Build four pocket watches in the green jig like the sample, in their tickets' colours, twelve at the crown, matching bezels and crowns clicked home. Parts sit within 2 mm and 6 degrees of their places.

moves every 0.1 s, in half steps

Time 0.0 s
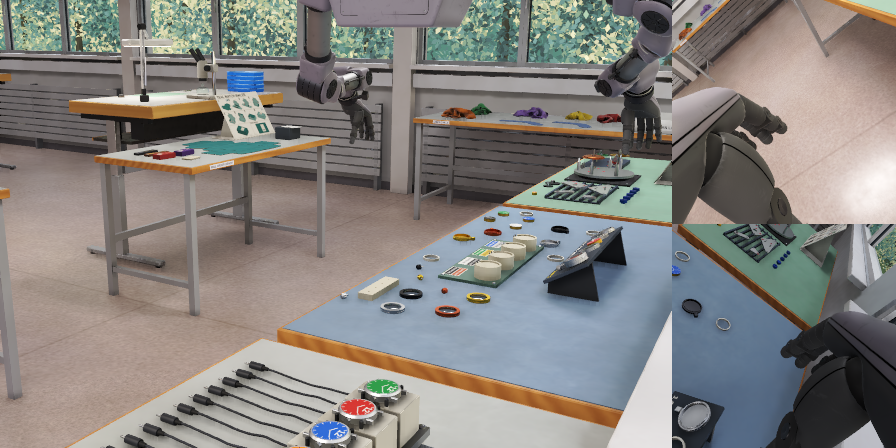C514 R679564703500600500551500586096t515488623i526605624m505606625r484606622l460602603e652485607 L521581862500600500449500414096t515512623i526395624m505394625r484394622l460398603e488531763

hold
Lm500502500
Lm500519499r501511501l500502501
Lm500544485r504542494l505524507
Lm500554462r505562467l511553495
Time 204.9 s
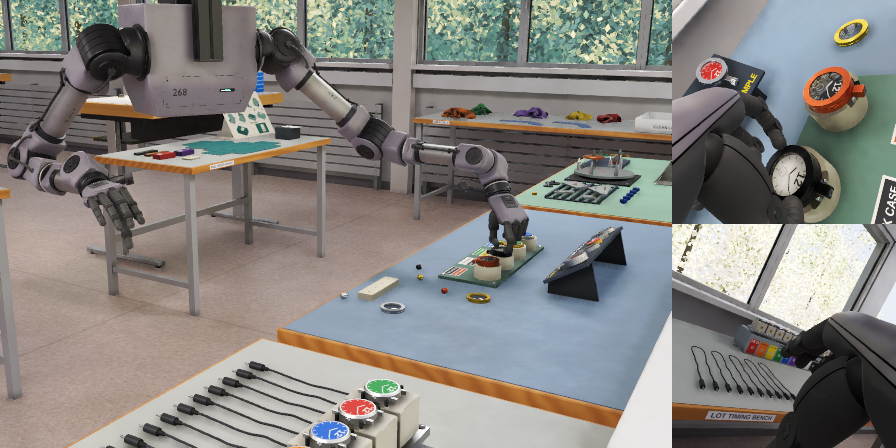C514 R403592601546578458533441426096t515488623i526605624m505606625r484606622l460602603e317574698 L604627696501600499467501594027t516482608i524423609m505455564r488458556l472460551e525567755

L487538505t503470489l500499499
L485544505
L485542505
hold
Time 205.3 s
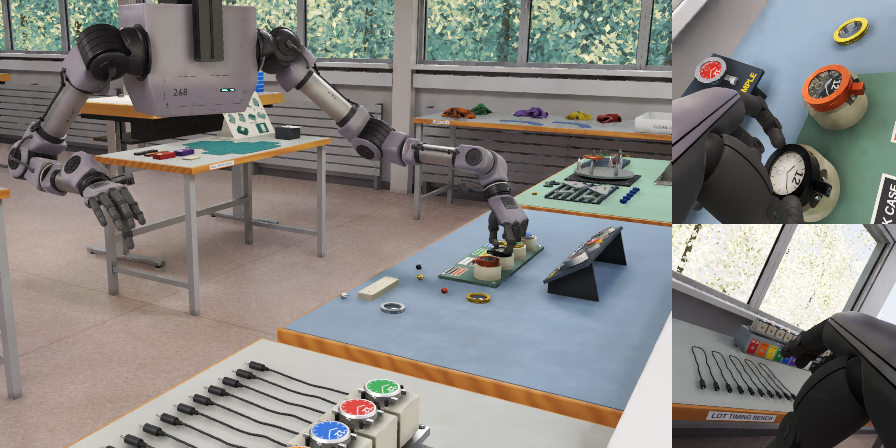C514 R403592601546578458533441426096t515488623i526605624m505606625r484606622l460602603e318574698 L604628696501600499467501594028t516482607i524423608m505455563r488457556l472459551e525568755

hold
L488530503
L490518501
L494508497
L499500494
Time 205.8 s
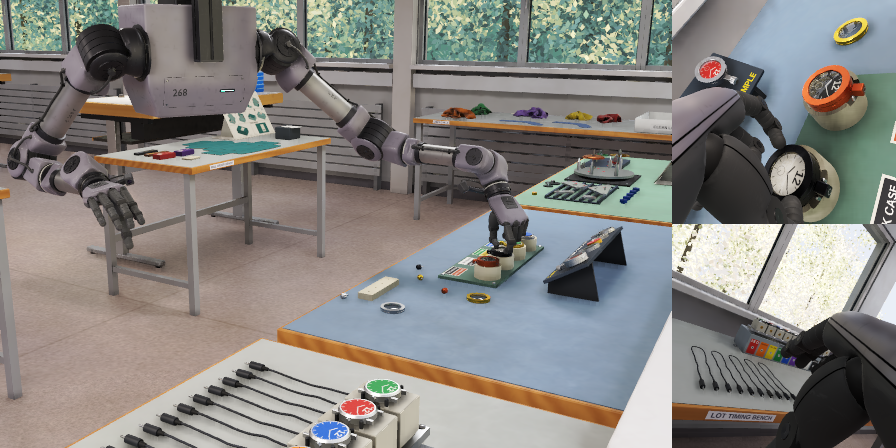C514 R403592601546578458533441426096t515488623i526605624m505606625r484606622l460602603e317574698 L604628696501600500467500594027t516482608i524423609m505455563r488457556l472459551e526568754

L499498494
L501496494500498500500
L500496496i498526487
L500494496498498500500t504471489i498525488
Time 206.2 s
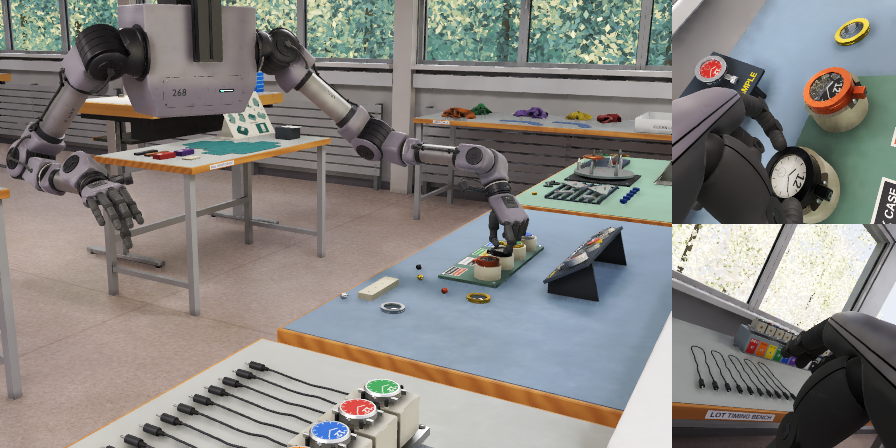C514 R403592601546578458533441426096t515488623i526605624m505606625r484606622l460602603e317574698 L604627695500600501466499594027t514482610i524424610m505455563r488457556l472459551e526567753

L500496500498498500500t504472489i498524489
L498498502t504473489i498523489
L498500502t504474490i498523489
L500500502t504475490i498522489
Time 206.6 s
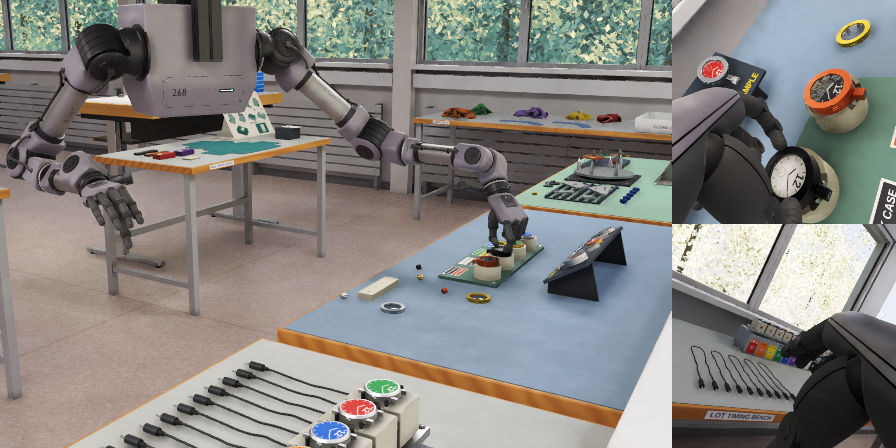C514 R403592601546578458533441426096t515488623i526605624m505606625r484606622l460602603e317574698 L603627696500600500465500594027t514482610i524424610m505455563r488457556l472459551e525567755

Li498522490
hold
Lt504476491
hold
L500500502
L500504504
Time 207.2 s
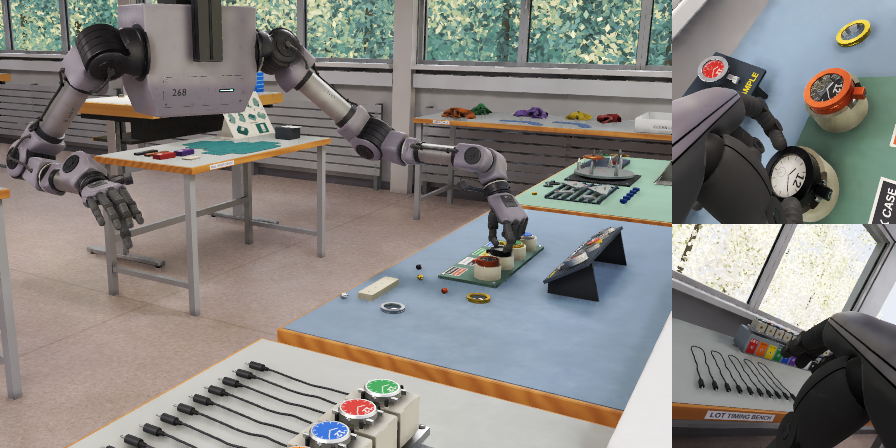C514 R403592601546578458533441426096t515488623i526605624m505606625r484606622l460602603e317574698 L603627696500600500465500594027t514482610i524424610m505455563r488457556l472459551e525567755

L499504506
L500500504
L500498504t504473489i498525487
L500496504t505470487i498528485
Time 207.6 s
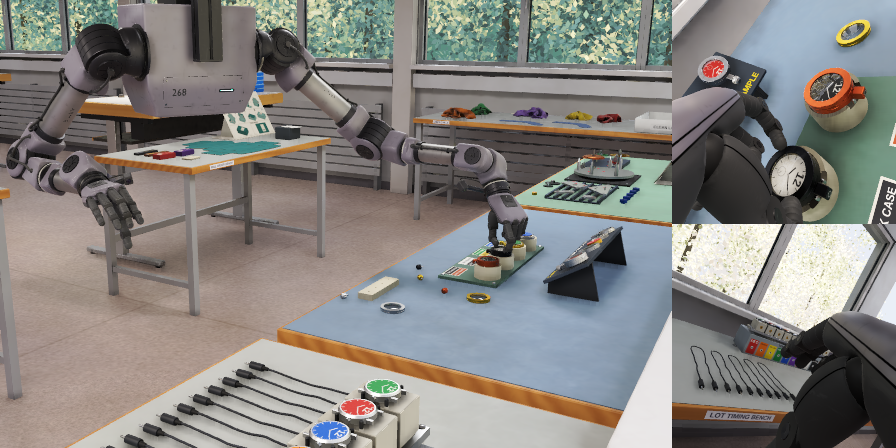C514 R403592601546578458533441426096t515488623i526605624m505606625r484606622l460602603e317574698 L603627696500600500465500594027t515481609i524423610m505455563r488457556l472459551e525567755

L500496502
L502498498
L503500494t505469486
hold
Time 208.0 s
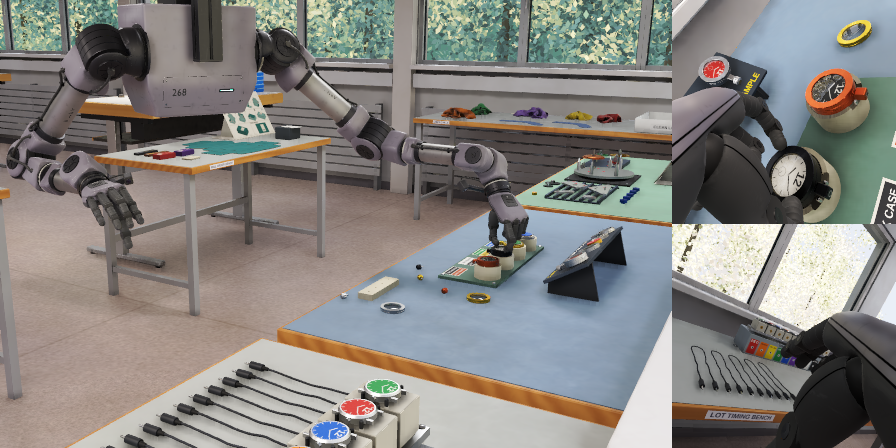C514 R403592601546578458533441426096t515488623i526605624m505606625r484606622l460602603e317574698 L604627696500600500465500594027t515481610i524424610m505455563r488457556l472459551e526567755

hold
hold
L500504500
L500510500
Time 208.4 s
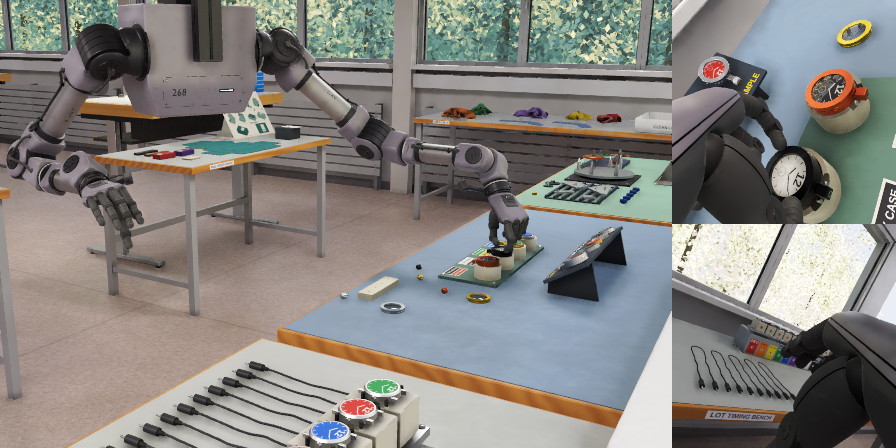C514 R403592601546578458533441426096t515488623i526605624m505606625r484606622l460602603e317574698 L604627695500600500465500594027t515481610i524424610m505455563r488457556l472459551e526567754

hold
Lt504471487i498526487
L500508502t504472488i498524489
Lt504473489i498523490
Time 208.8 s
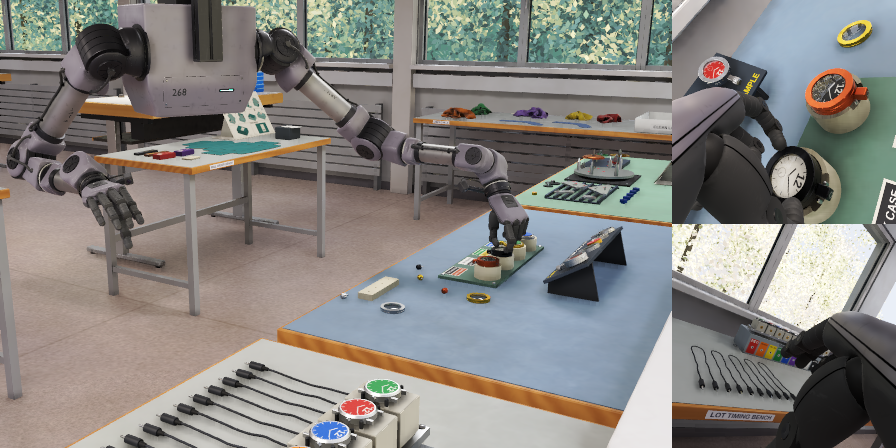C514 R403592601546578458533441426096t515488623i526605624m505606625r484606622l460602603e317574698 L604627695500600499465501594027t515482610i524424609m505455563r488457556l472459551e526567754

Lt503479493i499518493
Lt501493498i499506498
Lt500501500i500500501
Li500499500
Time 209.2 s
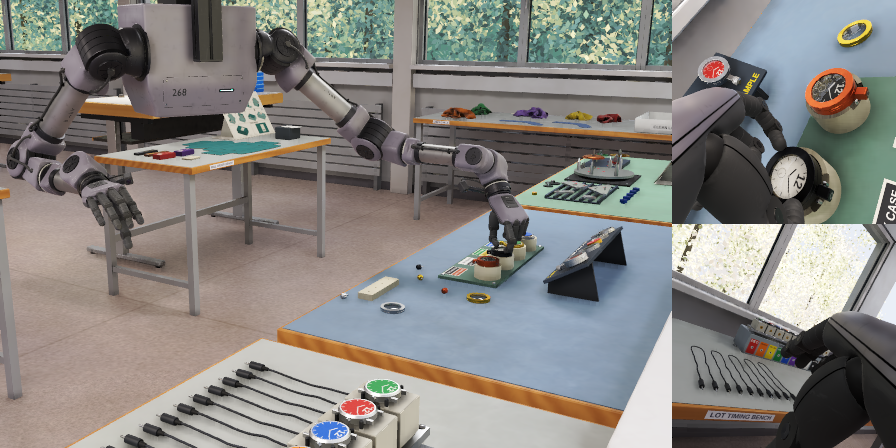C514 R403592601546578458533441426096t515488623i526605624m505606625r484606622l460602603e317574698 L604627695500600499465501594028t515483609i523425609m505455563r488457556l472459551e526567754

Lt500501500i500498500
L498504502i500498501
Lt500503500i500496504
Lt500507504i500494508m500501503r500501503l500501502
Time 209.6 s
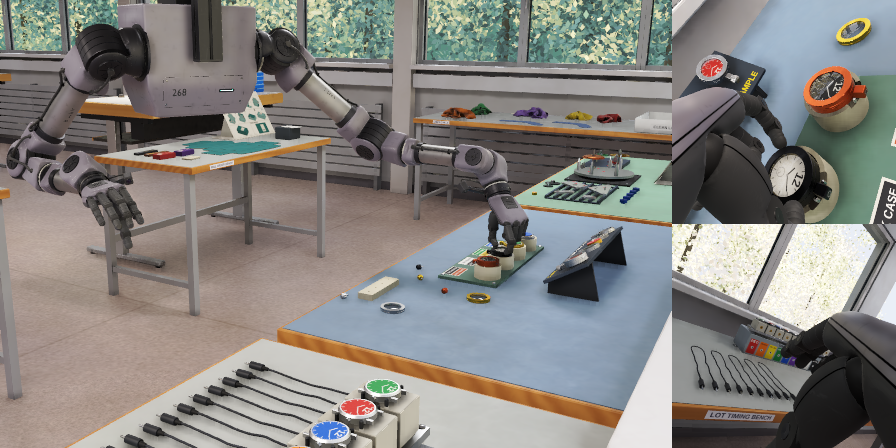C514 R403592601546578458533441426096t515488623i526605624m505606625r484606622l460602603e317574698 L604628695500600500465500594033t515486610i524421612m505455563r488457556l472459551e525568754

Lt500505504m500501507r500502506l500501504
Li500499502m500501507r500503507l500501504
Lt500500501i500501498m500500506r500502506l500501505
Li500501498m500500504r500501504
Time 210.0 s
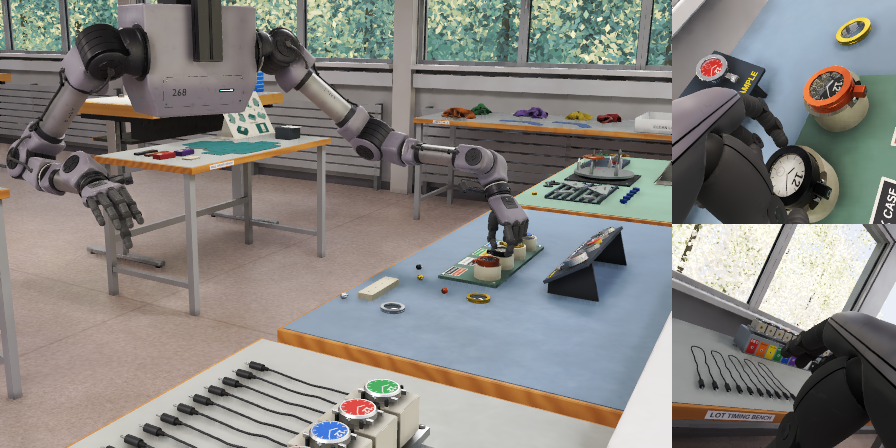C514 R403592601546578458533441426096t515488623i526605624m505606625r484606622l460602603e317574698 L604628696500600500465500594037t515490614i524418616m505457571r489460563l473461556e525568754

Lt500499500m500500503l500501503
Ll500501502
Lr500500501l500501502
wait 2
L500496500
L500492500
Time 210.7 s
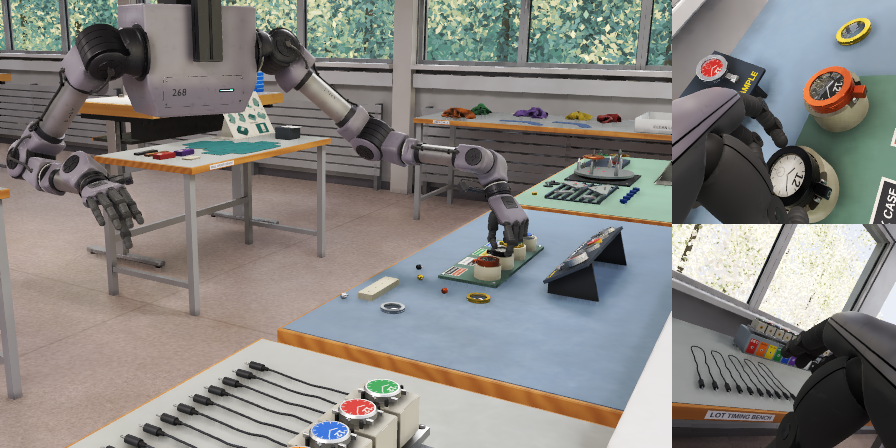C514 R403592601546578458533441426096t515488623i526605624m505606625r484606622l460602603e317574698 L604627695500600500465500594036t515489614i524419615m505457574r489460566l473462560e525567754

L500488500
L500484498
L497482492
L492484479
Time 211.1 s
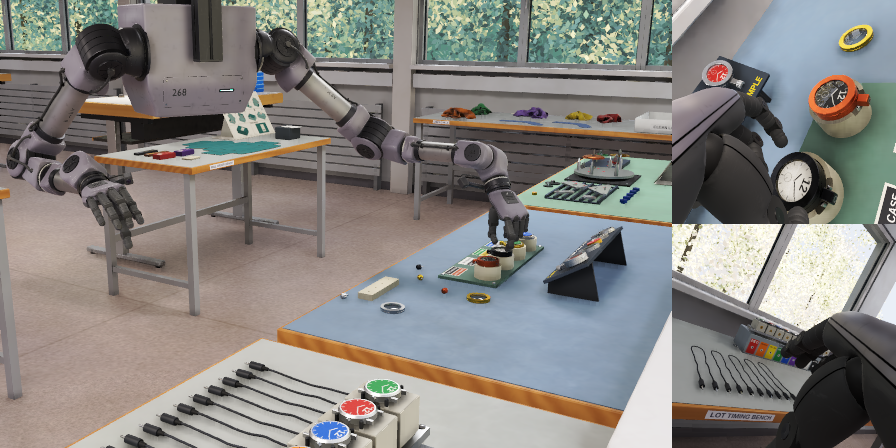C514 R403592601546578458533441426096t515488623i526605624m505606625r484606622l460602603e317574698 L603624695500600500465500594036t515489614i524419615m505457574r489460566l473462560e526567755

L484490458
L476496437
L470500417
L463500402
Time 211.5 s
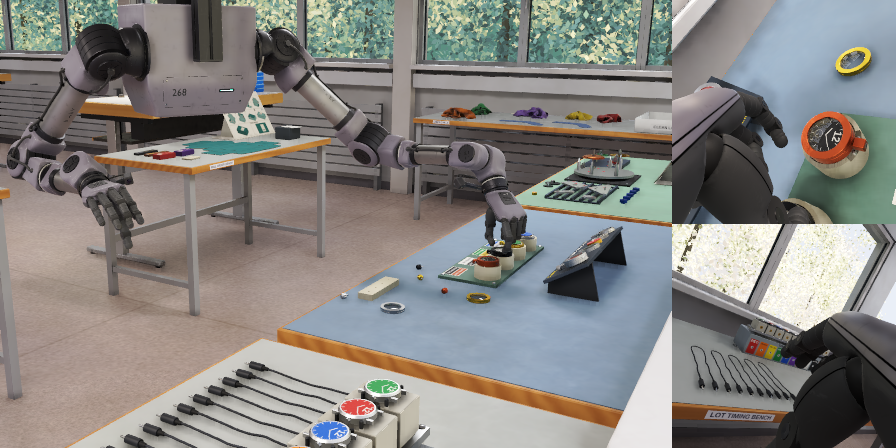C514 R403592601546578458533441426096t515488623i526605624m505606625r484606622l460602603e318574698 L599623682500600500465500594036t515489614i524419615m505457574r489460566l473462560e523571747

L460500396500502500500
L460500396
L461500400
L461500400500502500500
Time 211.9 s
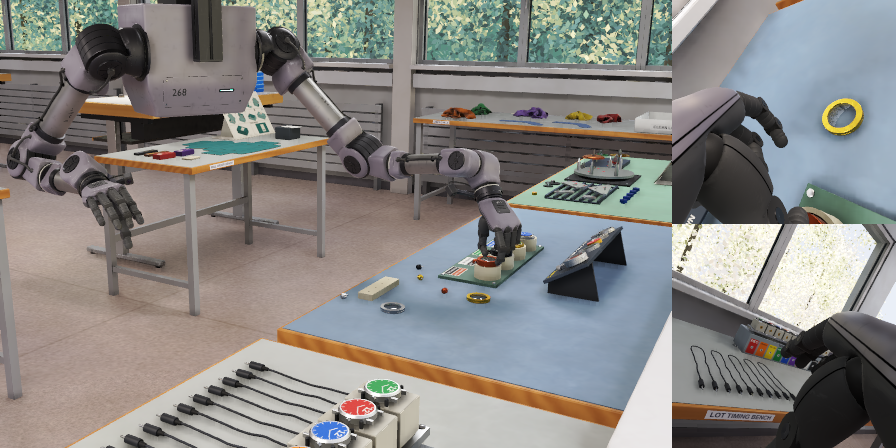C514 R403592601546578458533441426096t515488623i526605624m505606625r484606622l460602603e318574698 L590623659500600500466500594036t515489614i524419615m505457574r489460566l473462560e517575729

L466504412
L473506427
L483508452
L489510471
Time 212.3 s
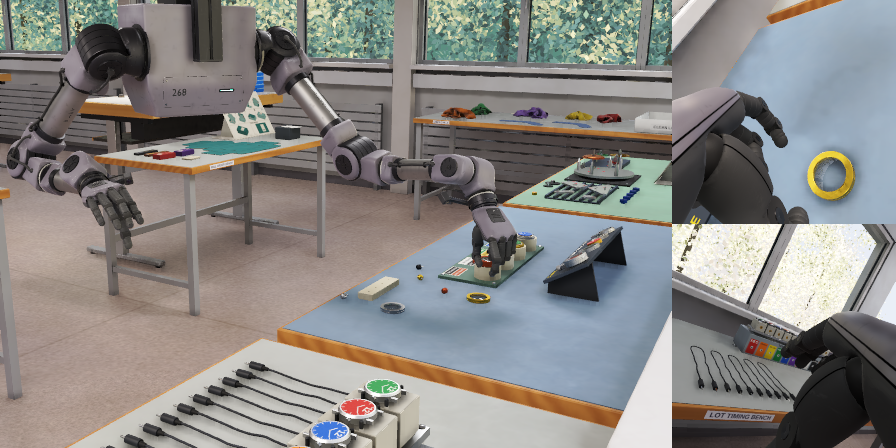C514 R403592601546578458533441426096t515488623i526605624m505606625r484606622l460602603e318574698 L584624643500600500467500594036t515489614i524419615m505457574r489460566l473462560e513574715

hold
L498502498
hold
hold
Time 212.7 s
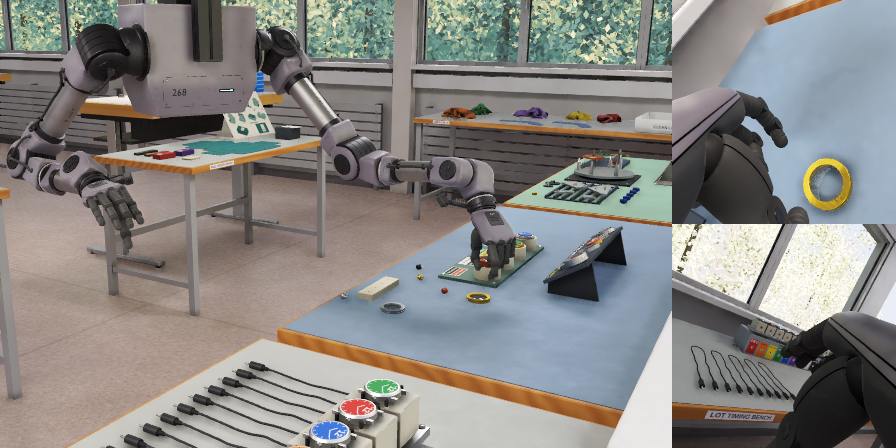C514 R403592601546578458533441426096t515488623i526605624m505606625r484606622l460602603e317574698 L584625642500600500467500594036t515489614i524419615m505457574r489460566l473462560e513573713

L494522497
L488544495
L485552492
L487548493
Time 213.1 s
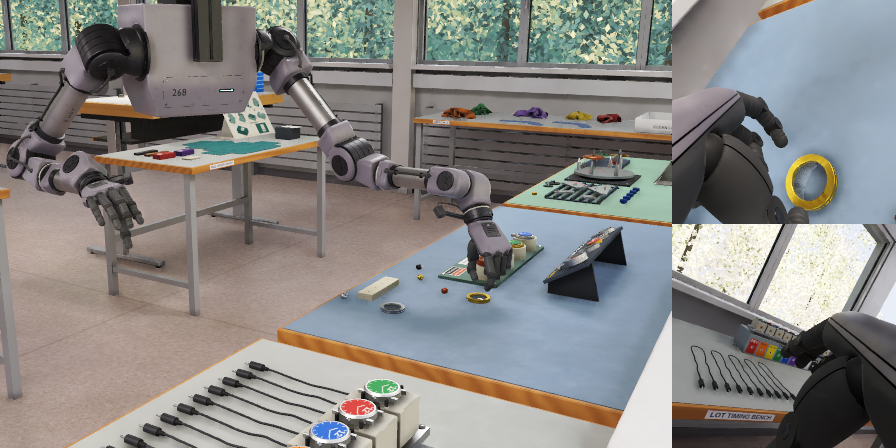C514 R402592601546578458533441426096t515488623i526605624m505606625r484606622l460602603e317574698 L581632641500600500467500594036t515489614i524419615m505457574r489460566l473462560e511574712

L492536495
L498522500
L500512500
L500508500
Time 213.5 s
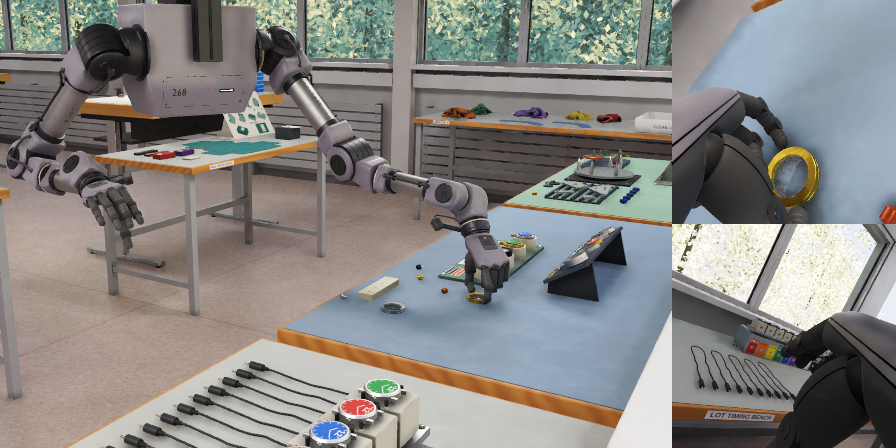C514 R403592601546578458533441426096t515488623i526605624m505606625r484606622l460602603e317574698 L580638640500600500467500594036t515489614i524419615m505457574r489460566l473462560e510574710

hold
hold
Lt500498498i500502498
Lt500495495i499505495
hold
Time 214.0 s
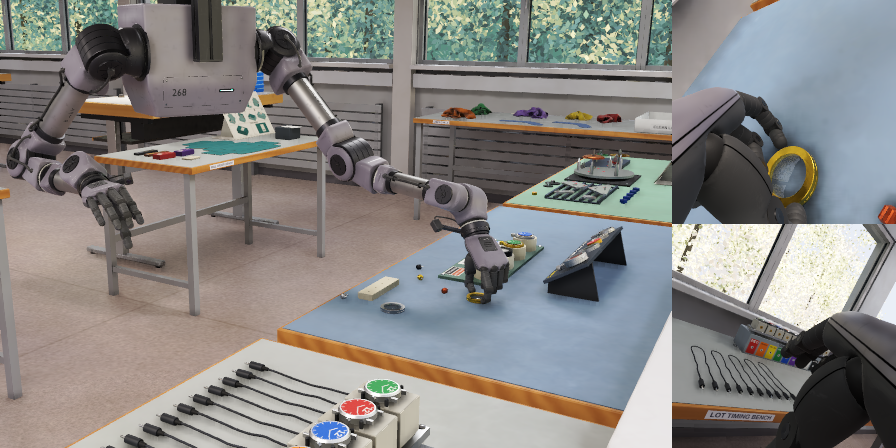C514 R403592601546578458533441426096t515488623i526605624m505606625r484606622l460602603e317574698 L580639640500600500467500594030t515485610i524423611m505457574r489460566l473462560e510574710

Lt500496497i500504497
Lt500501500i500504499
Lt500499500i500501500
Lt501496500i500502500m500500498r500499498l500500498
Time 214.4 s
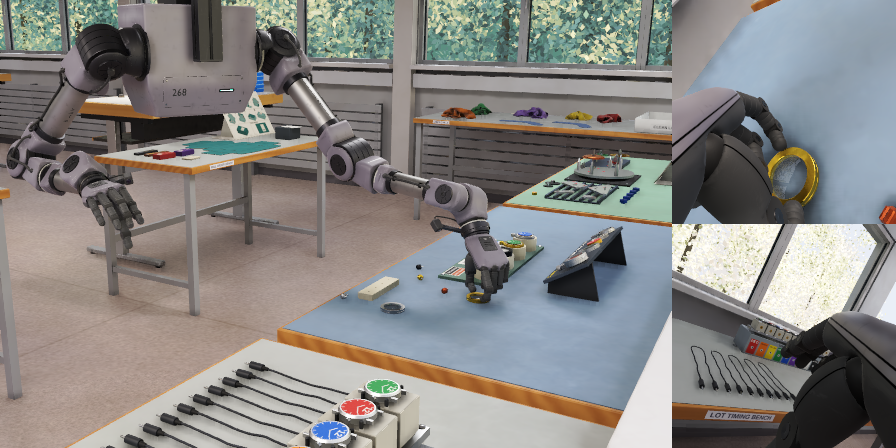C514 R403592601546578458533441426096t515488623i526605624m505606625r484606622l460602603e317574698 L580639640500600500467500594029t515485609i523425609m505457574r489460566l473462560e510574710

Lm500500497r500500497
Lt501495499i500503499m500500497r500500497l500500497
Lm500500497r500500497
Lr500499498l500499498
Lt500496499i500504499
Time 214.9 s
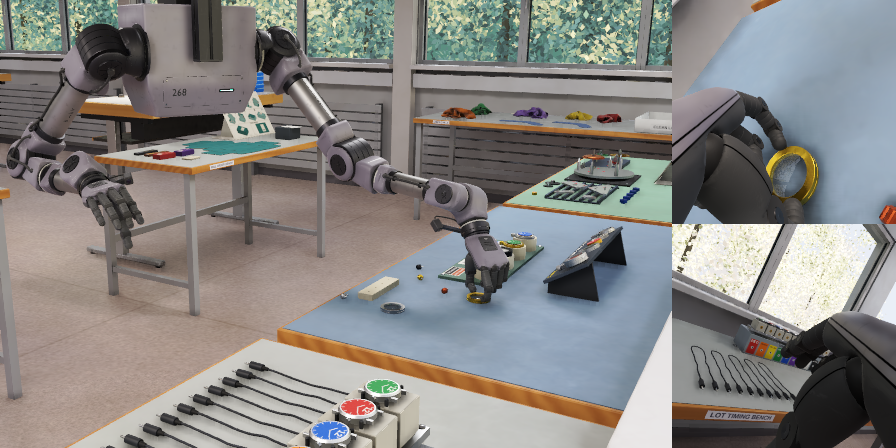C514 R403592601546578458533441426096t515488623i526605624m505606625r484606622l460602603e317574698 L581638640500600500467500594028t515483609i524424609m505457569r489459561l473462556e510574710

L500496500m500500499r500499499
L500490500
L500482500t501494499i500506499l500500499
L502472502
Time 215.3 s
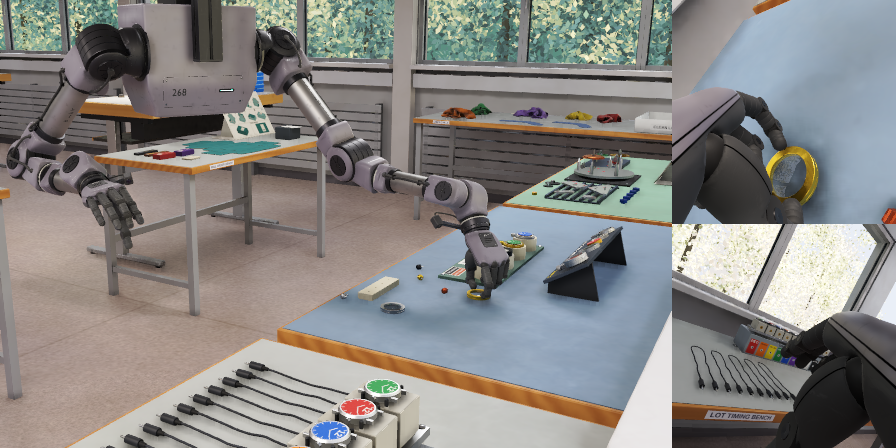C514 R403592601546578458533441426096t515488623i526605624m505606625r484606622l460602603e317574698 L580636640500600500467500594027t515483609i524424610m505457568r488459561l473461555e510574711

L505458511t501493498i499507498m500499498r500500498l500500498
L510448523t501492498i499508497
L520448542
L530454563t502491498i499509497m500500497r500499498l500499499
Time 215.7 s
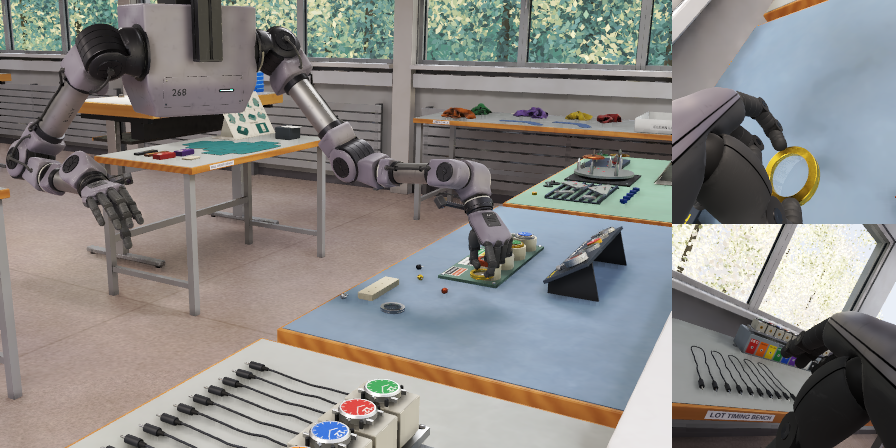C514 R403592601546578458533441426096t515488623i526605624m505606625r484606622l460602603e317574698 L583626645500600500467500594027t514483608i523425610m505456567r488459559l473461553e512576717

L540470582
L547488597
L548496603t502490498i499510497m500499499r500499499l500499498
L546500601
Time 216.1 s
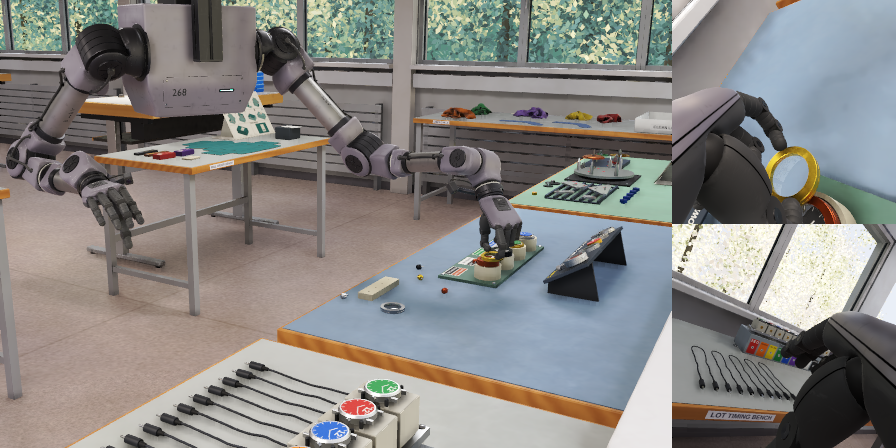C514 R403592601546578458533441426096t515488623i526605624m505606625r484606622l460602603e317574698 L592622666500600500467500594027t514483608i523425610m505455564r488457557l472460552e519574734

L549500599
L549500599
L548500601
L548500603
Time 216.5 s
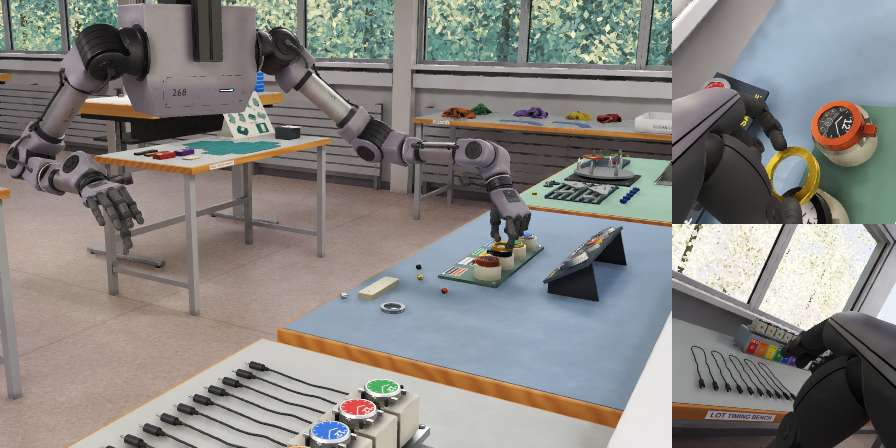C514 R403592601546578458533441426096t515488623i526605624m505606625r484606622l460602603e317574698 L604622690500600500467500594028t514483609i523425610m505455563r488457557l472460551e526568749

L547500599
L547500597
L542500584
L533498570
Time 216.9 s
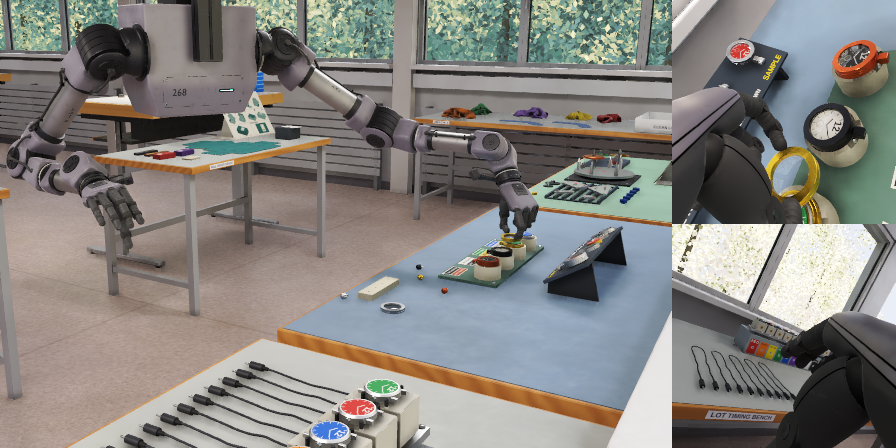C514 R403592601546578458533441426096t515488623i526605624m505606625r484606622l460602603e317574698 L613622709500600500467500594028t514483609i523425610m505455563r488457557l472460551e531560757

L522500546
L513500529
L507500513
hold
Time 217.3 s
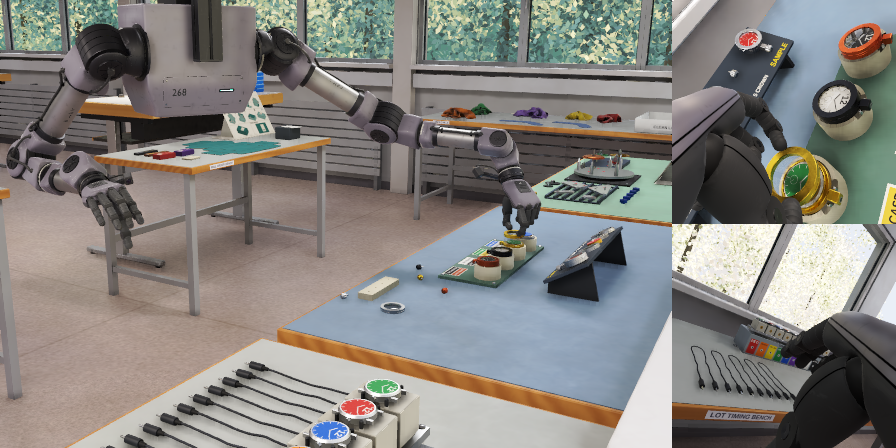C514 R403592601546578458533441426096t515488623i526605624m505606625r484606622l460602603e317574698 L616622716500600500467500594028t514483609i523425610m505455563r488457557l472460551e534556757

hold
hold
L502510500
L502518500
